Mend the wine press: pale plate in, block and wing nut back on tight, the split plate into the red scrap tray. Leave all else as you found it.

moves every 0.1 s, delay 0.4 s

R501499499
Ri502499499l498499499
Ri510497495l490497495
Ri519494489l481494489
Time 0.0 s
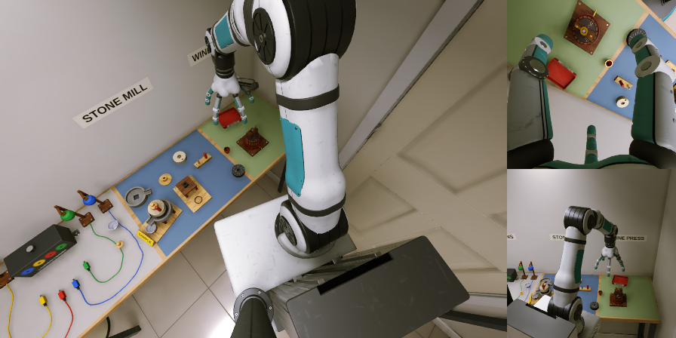C563 R477653394500600500407500462158t500410647i585472647m553573647r447573647l415472647e515538315

Ri518494489l482494489
Ri516495489l484495489
Ri513496490l487496490
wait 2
R503500500500502500500
R510505500500511500500t500504500m498497500r502497500
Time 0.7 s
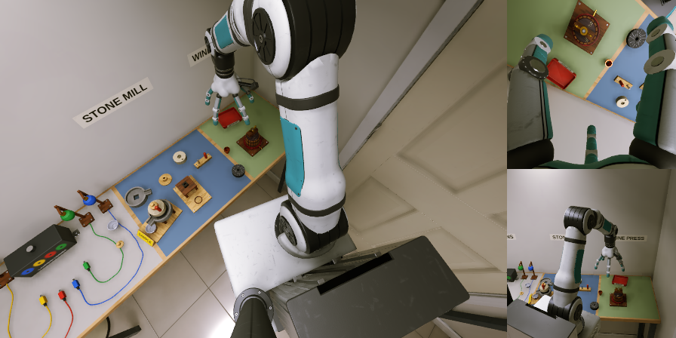C563 R477653394500600500407500462158t500410647i604466636m553573647r447573647l396466636e515538315

R519510499500523500500t500507500m496494500r504494500
R529515498500536500500t500510500m494492500r506492500
R534519498500546500500t500511500m494491500r506491500
R534521498501551500500t500509500m494491500r506491500
R531524498501551500500t500507500m494491500r506491500
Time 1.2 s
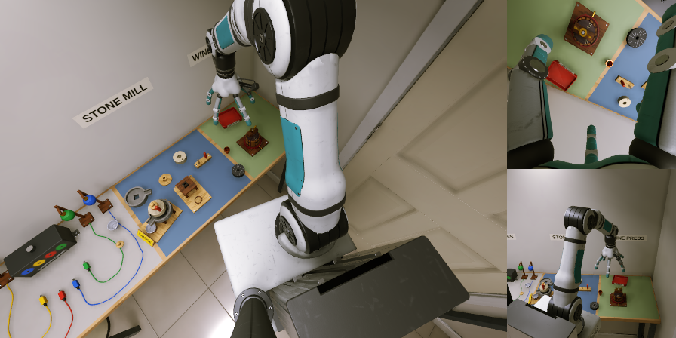C563 R478654394500600500405500469158t500411647i613463629m552572647r448572647l387463629e515538316

R523535498500541500500t500505500m493491500r507491500
R515545498500528500500t500505500m493491500r507491500
R508542498500515500500t500506500m493491500r507491500
R503530498t500507500m493491500r507491500
R501515499t500508500m493491500r507491500
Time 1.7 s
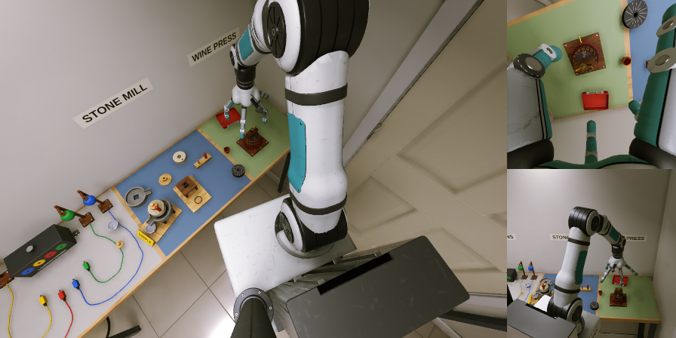C563 R495665394500600500414500550131t500426647i613463629m543559647r457559647l387463629e520539318

R501504499t500508500m493491500r507491500
Rt500509500m493490500r507490500
Rt500509500m493490500r507490500
Rt500508500m493490500r507490500
Rt500509500m493490500r507490500
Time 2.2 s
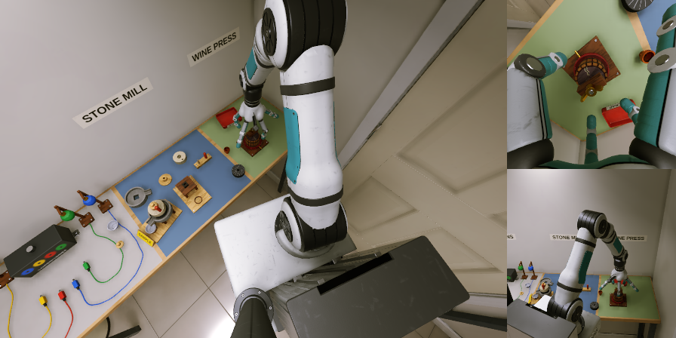C563 R499684393500600500430500572103t500435647i613463629m533546647r467546647l387463629e518545328

Rt500510500m493490500r507490500
R502498499t500511500m496495500r504495500
Rt500512499m497495499r503495499
R501499499t500512499
Rt500509500m499499500r501499500
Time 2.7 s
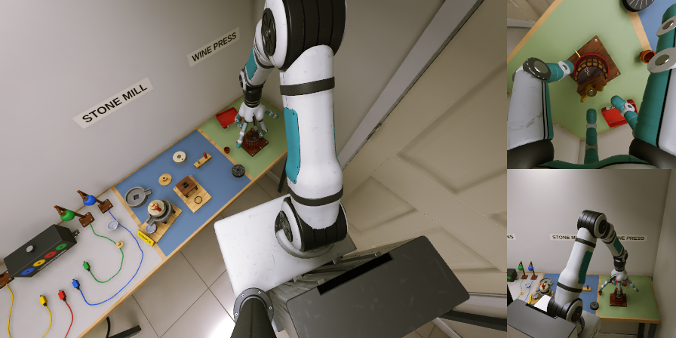C563 R499684393500600500430500571072t500448647i613463629m523532647r476532647l387463629e518545328

Rt500507497i498501502m495493497r505493497l502501502
Rt500500501i499500500m499500500r501500500l501500500
Rt500502500i500499500l500499500
R498500503t500505499i499500500m498498499r502498499l501500500
R495501507t500500501i501500499m501501501r499501501l499500499
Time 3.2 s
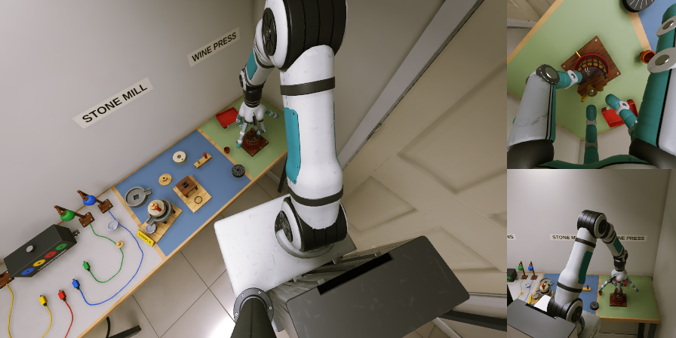C563 R499684393500600500430500571049t500465646i613463629m519525646r481525646l387463629e518545328

R498501511500501500500t500499500
R504500512500503500500t500499501
R504499512500503500500
R501499510500503500500m501501500r499501500
R498499509501503500500
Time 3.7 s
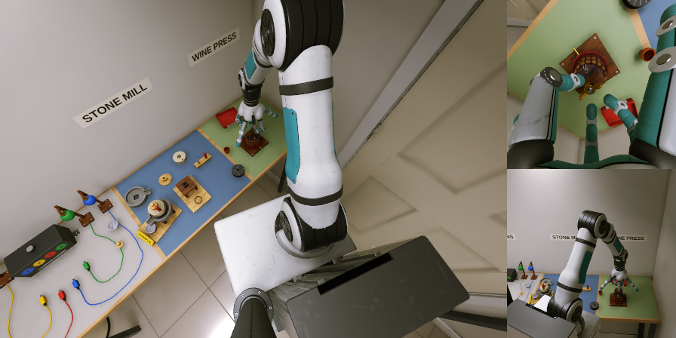C563 R497684395500600500430500571041t500470645i611464630m516523645r484523645l389464630e517546329

R496499509501503500500
R492499508500503500500
R488499505500503500500
R485499498500504501500t500503499
R485498490500505501500
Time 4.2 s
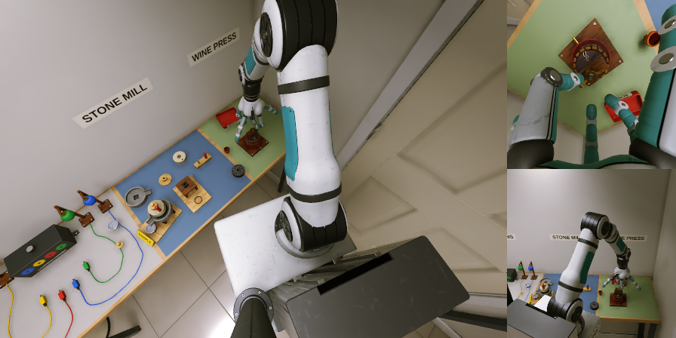C563 R497684401500600500434500575046t500468647i612464629m518525647r482525647l388464629e517549332

R492499483500506500500t500502500
R500499480501506500500
R510499482500505500500
R519499488500505500500
R522500498500506500500t500496501
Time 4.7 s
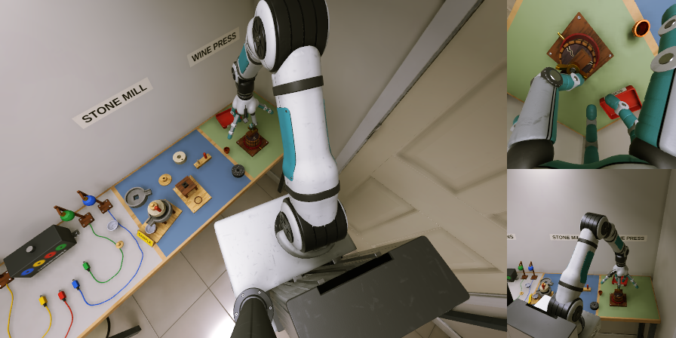C563 R491684402500600500439500580046t500469646i612464629m518525647r482525647l388464629e514550333

R521500508500506500500
R514499516500505500500t500496501
R505499520500505500500t500498501
R494499518500505500500
R486499512500505500500
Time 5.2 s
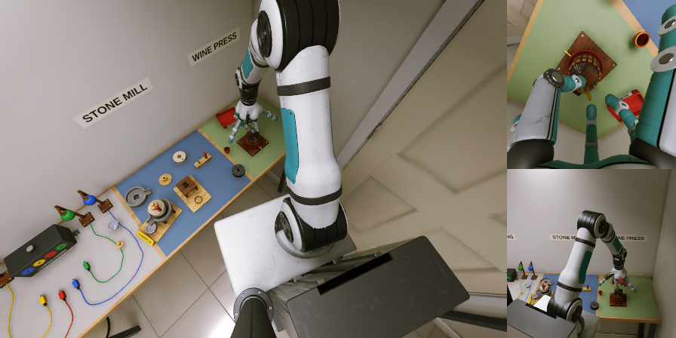C563 R496684396500600500448500586044t500472646i612464629m518525647r482525647l388464629e517546329

R483499502500505500500t500503499
R483499492500505501500
R489499483501505501500t500502499
R497499479501506500500
R508499481500506500500
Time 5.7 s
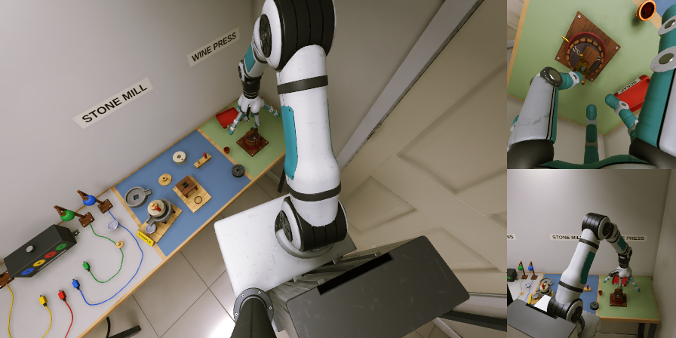C563 R496684404500600500457500590048t500466648i612464629m518525647r482525647l388464629e517550334

R517500486500505500500
R522500495500505500500t500497501
R521499505500505500500t500496501
R515499514500505500500t500497501
R507499519500505500500
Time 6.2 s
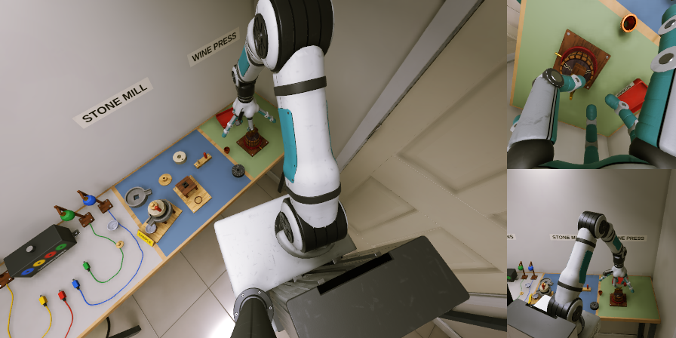C563 R493683398500600500466500594044t500472646i612464629m518525647r482525647l388464629e516547330

R497499518500505500500
R488499514500505500500t500502500
R484498505500506500500t500503499
R481499494500506500500t500503499
R487499485501505500500t500503499
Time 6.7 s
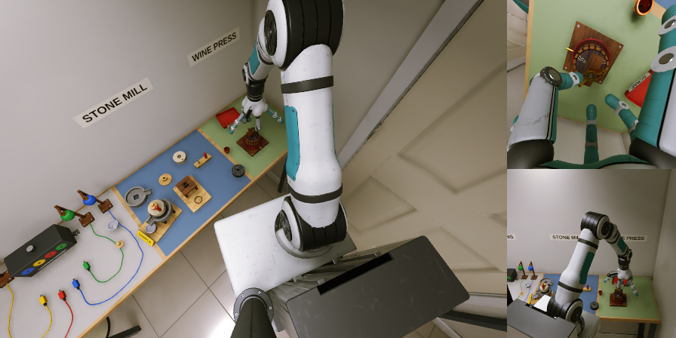C563 R501684401500600500475500597048t500466647i612464629m518525647r482525647l388464629e519548332

R495499480501505501500
R506499480500506501500
R515500484499506500500t500497501
R521500493500505500500t500496501
R522499503500505500500t500496501
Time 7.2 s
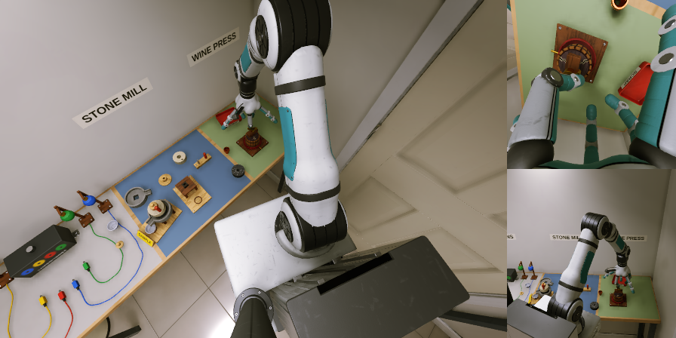C563 R494683402501600500485500599045t500471646i612464629m518525647r482525647l388464629e516549332

R517499509500504500500t500497501
R509499510500504500500
R497499496
R487500480t500502500
R488501479
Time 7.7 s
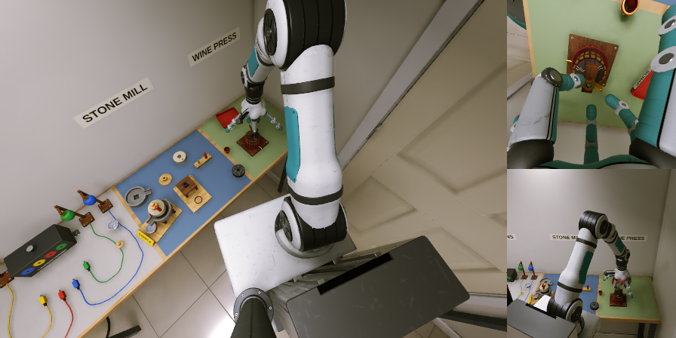C563 R501683397500600500495500600046t500469647i612464629m518525647r482525647l388464629e519546330

R495502490
Rt500501499
hold
hold
hold
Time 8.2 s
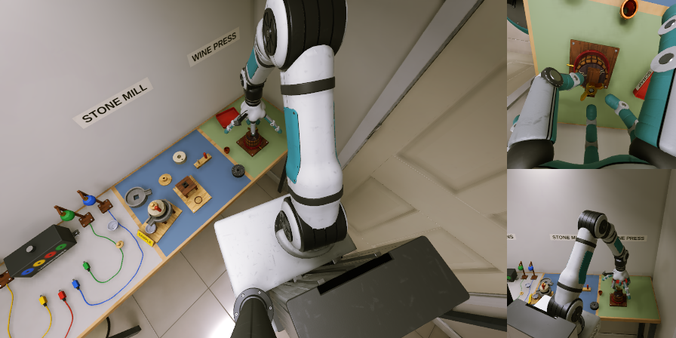C563 R499684394500600500499500600047t500468647i612464629m518525647r482525647l388464629e518545328

R501501499500498500500m499499500r501499500
R501502499500497500500t500504500m497496500r503496500
R501501499500498500500t500507500m495494500r505494500
Rt500510500m494491500r506492500
Rt500511500m493491500r507491500
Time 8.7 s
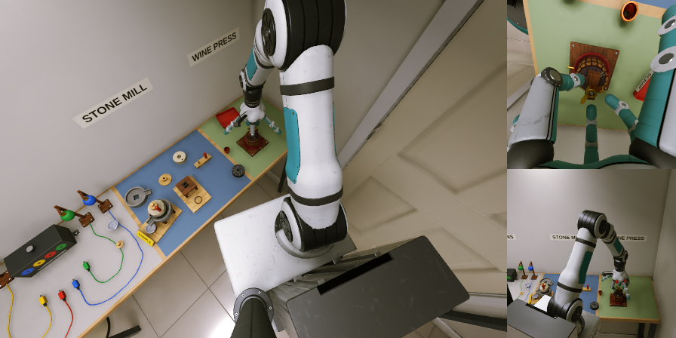C563 R499684393500600500499500600046t500469646i612464629m518525647r482525647l388464629e518545328

Rt500511500m493490500r507490500
Rt500501500m499498499r501498499
Rt500505498i498500502m496495497r503495497l502500502
Rt500502500i501500500m499499499r502498499l499500500
R501499500500496500500t500504500m500500501r502497500
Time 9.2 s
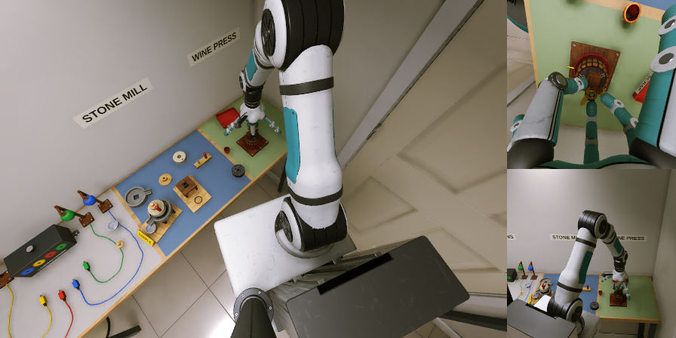C563 R499685393500600500496500600027t500479646i612464629m513517647r487518647l388464629e518546329

R501499500500478500500t500499500m500499500r500501500
R501499499500459501500t500503497i497501503m497496497r501498498l503501503
R500499499500451501500t500507495i494502505m496494496r504496496l506502505
R501499499500449500500t500508495i494502505m496494496r504494496l506502505
R501498499500447500500t500508496i494502505m497493496r505494496l506502505
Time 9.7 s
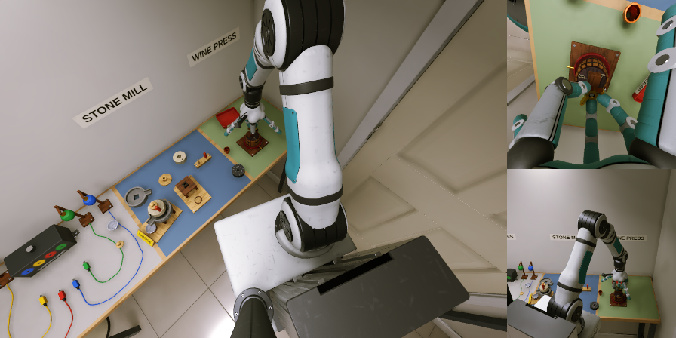C563 R499685393500600500494500600016t500484647i613463629m510513647r491512646l387463629e518546329

R501497499500447500500i494502505l506502505
R501497499500448500500i494502505m497492496l506502505
R501495499500451500500i494502505l506502505
R503487500500468500500i494502504l506502504
R506478503501490500500
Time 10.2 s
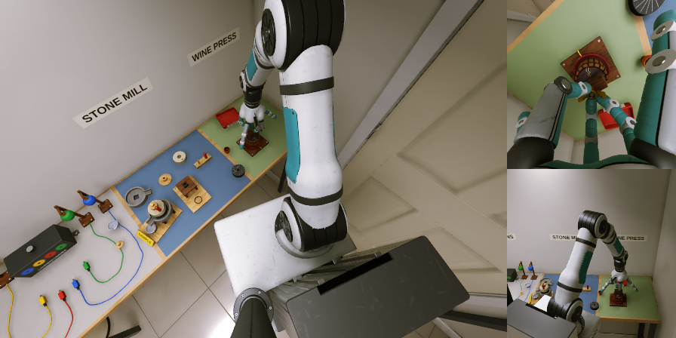C563 R499685393500600500418500558014t500485645i607466634m508513646r491512645l393466634e518546329

R521480512501509500500t500508496i498500501l502500501
R539490522500522500500i497501502m496494497l503501502
R549502528499528501500i496501502l504501502
R549512529500528500500
R538528522500522500500
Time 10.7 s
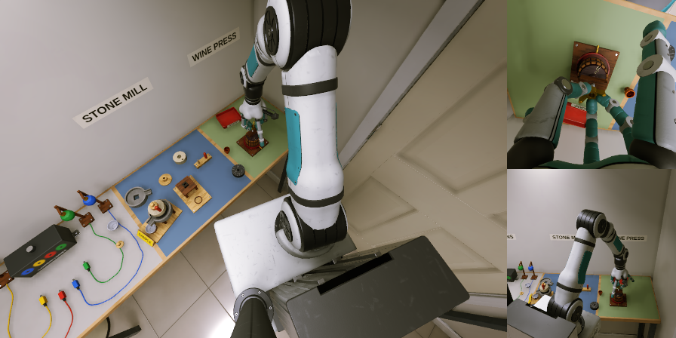C563 R500680394500600500400500494013t500485645i598468641m509512646r492512645l402468641e519543326

R524544513500514500500i497501501m496494496l503501501
R512553506501507499500
R504553501i497501501l503501501
R500542498i497501501l503501501
R499528498
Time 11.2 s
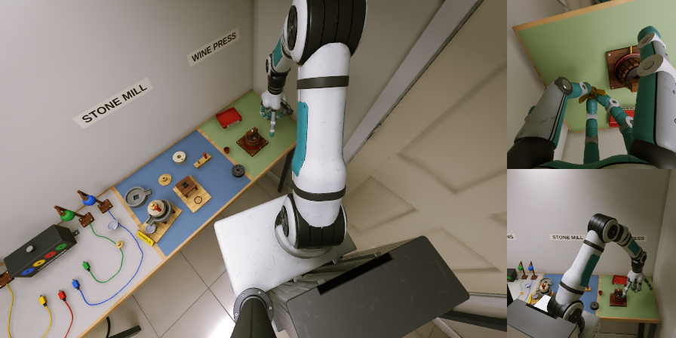C563 R521684407499600499407500538013t500486645i594470643m509512646r492512645l406470643e528549335

R500514499
R500504499
hold
hold
hold
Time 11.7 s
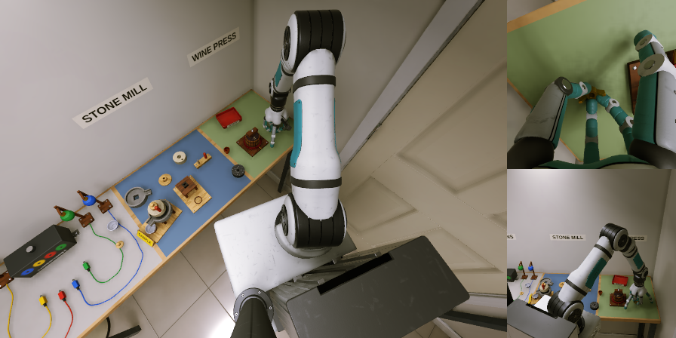C563 R525708409500600500410500543013t500486645i590471645m509512646r492512645l410471645e529564348

hold
R500500499t500505497m498497498r502496498
Rt500501500m500499500r500499500
Rt500499500m500501500r500501500
Rm500501500r500501500
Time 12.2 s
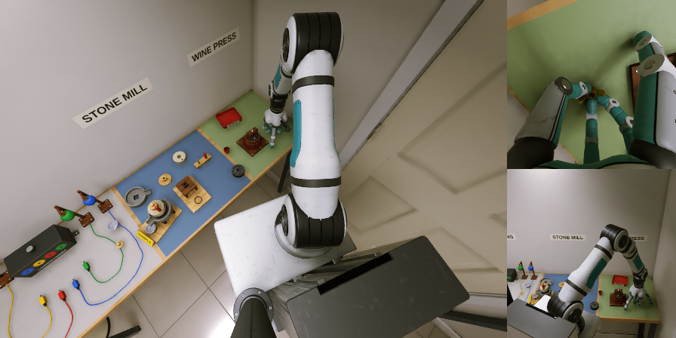C563 R524709409500600500410500543013t500486645i589471645m509512646r492512645l411471645e528564349

R501500499t500499500m501501500r499501500
Rt500499500
R501498499t500495500i502499499m503504500r497504500l498499499
R500493499t500491500i511496494m505507500r495507500l489496494
R500480499t500491500i516495491m505507500r494507500l484495491
R500466499t500494501r495506501
R500451500t500497501i512496491m502503500l488496491
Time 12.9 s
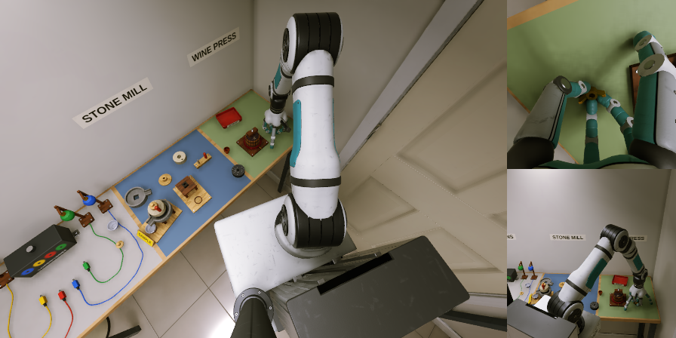C563 R525710409500600500410500543017t500483646i589471645m510514646r491513646l411471645e528565349

R497444498500501500500i509497492l491497492
R486446490500505500500i508497494l492497494
R473455482499509500500
R460473475499513500500i503499498l497499498
R453491471500516500500
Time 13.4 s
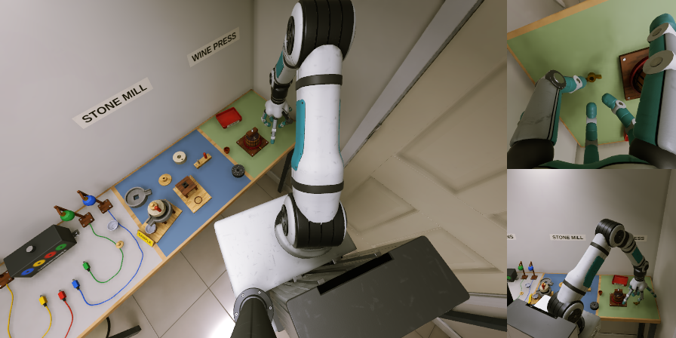C563 R524692409500600501410500544036t500474647i606466635m515521646r485521646l394466635e529556342

R457509473500515501500
R467522479500512501500
R483528488
R495527496499502501500
R501516499
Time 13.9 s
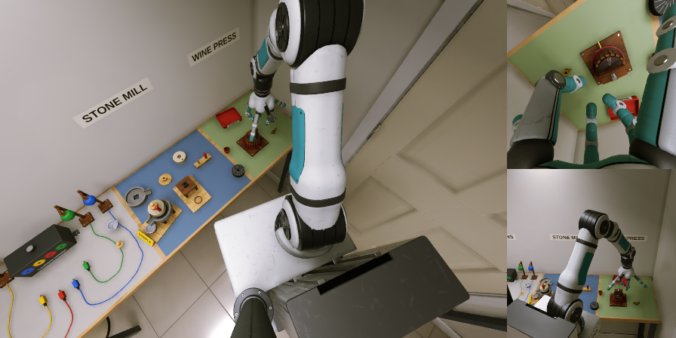C563 R505677397501600501422500562037t500473647i613463629m515521646r484521646l387463629e523543327

R502505500
hold
hold
R500500500500501500500t500502500m500499501r501499501
R499501501500502500500t500506500m498497501r503497501
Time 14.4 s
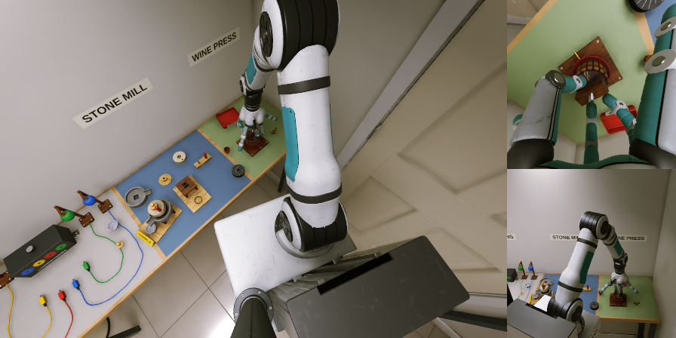C563 R499689393500600500427500569037t500473647i613463629m515521646r484521646l387463629e517548331

Rt500509500m496494500r505494500
Rt500511500m494491500r506491500
Rt500505500m493490500r507490500
R501499500t500506500m496495500r503495500
Rt500504497m498498497r501497497
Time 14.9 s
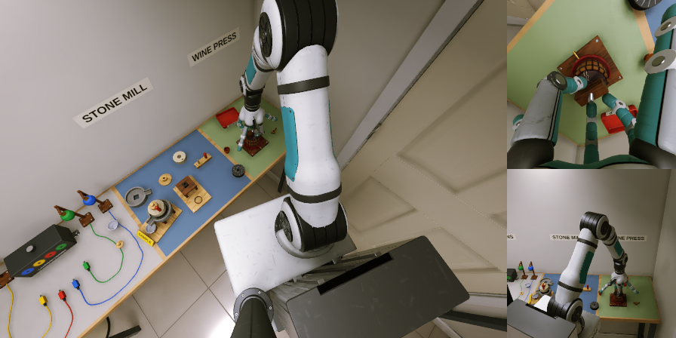C563 R498690394500600500429500570033t500477647i613463629m515520647r486520647l387463629e517548332

R501498499t500510494i497501502m498496495r502496495l503501502
R501488499t500513492i494502505m496493494r505492494l506502505
R501477501501501500500i494502505m497492495l506502505
R501471512501506500500t500511494i494502505r504491495l506502505
R501471526500513500500i494502505l506502505
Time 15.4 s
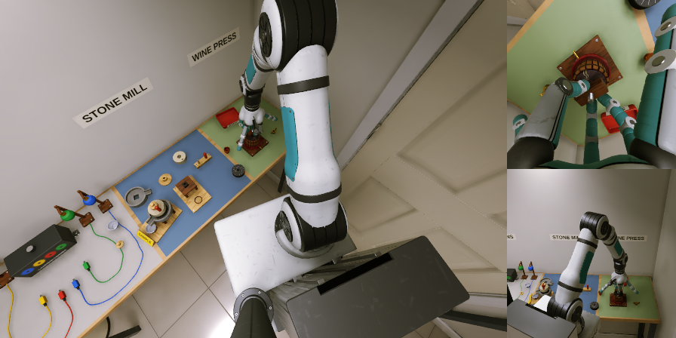C563 R498690394500600500429500570020t500482648i613463629m510515647r490515648l387463629e517548332

R501481543500520500500i494502505m498494497r501492496l506502505
R503496551500524500500i494502504m499494498r500492497l506502504
R503510552500525500500i494502504r500491497l506502504
R502521547500523500500t500512493i494502504l506502504
R502536532501516500500i493502504m500493497r500491496l507502504
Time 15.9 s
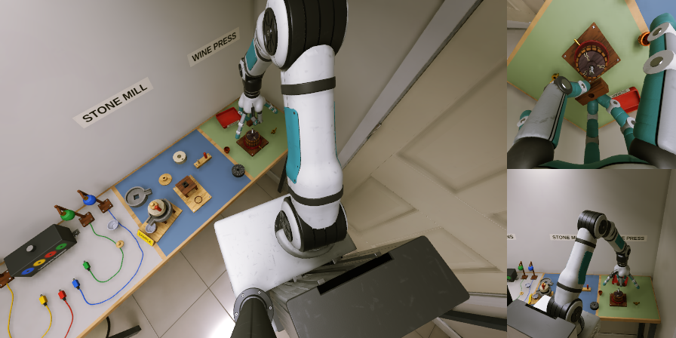C563 R498677402500600500439500579017t500483647i604466636m509514645r492514646l396466636e519545329

R502547516501509500500
R501550505
R501546501t500512494i497501501m501492497r500490496l503501501
R501535499
R501523498i497501501m502492498l503501501
